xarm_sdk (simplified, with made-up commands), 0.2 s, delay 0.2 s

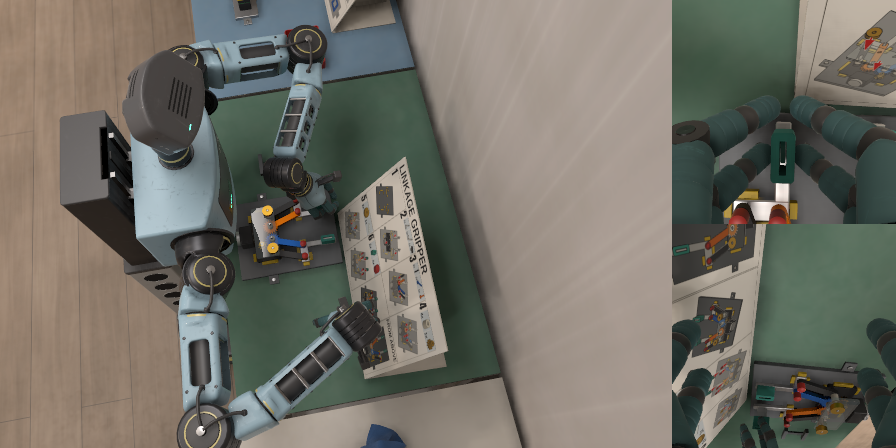R 322 -323 146, -4 26 -96, -99 -17 0, 103, tips 19 -60 131, 19 59 131, -19 60 131, -19 -60 131. L 335 -6 66, 41 2 -91, 2 -100 -1, 5, tips 19 11 130, 19 -10 130, -19 -15 131, -19 14 131. Base. Camera 275 -578 1371, 5 36 -93, 98 -18 -2
right.set_servo_cartesian([322.2, -323.1, 145.7, -179.9, 15.2, -80.3])
right.set_gripper_position(783)
right.move_thumb(18.6, -59.8, 131.2)
right.move_index(18.6, 59.4, 130.8)
right.move_middle(-18.6, 59.6, 130.6)
right.move_ring(-18.6, -59.6, 131.3)
left.set_servo_cartesian([335.1, -6.5, 65.7, -179.4, -24.1, 0.9])
left.set_gripper_position(38)
left.move_thumb(18.7, 11.2, 130.3)
left.move_index(18.6, -10.0, 129.8)
left.move_middle(-18.6, -14.8, 131.4)
left.move_ring(-18.6, 13.9, 130.9)
base.move(0.0, 0.0, 0.0)

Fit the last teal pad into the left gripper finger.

right.set_servo_cartesian([322.3, -323.1, 145.6, -179.9, 15.2, -80.3])
right.set_gripper_position(787)
right.move_thumb(18.5, -59.7, 131.3)
right.move_index(18.6, 60.3, 131.0)
right.move_middle(-18.6, 60.5, 130.8)
right.move_ring(-18.6, -59.5, 131.4)
left.set_servo_cartesian([335.2, -6.9, 60.9, -179.4, -24.1, 0.9])
left.move_thumb(18.7, 10.9, 130.1)
left.move_index(18.6, -10.1, 129.8)
left.move_middle(-18.6, -9.8, 129.9)
left.move_ring(-18.6, 8.8, 129.3)
base.move(0.1, 0.0, 0.0)
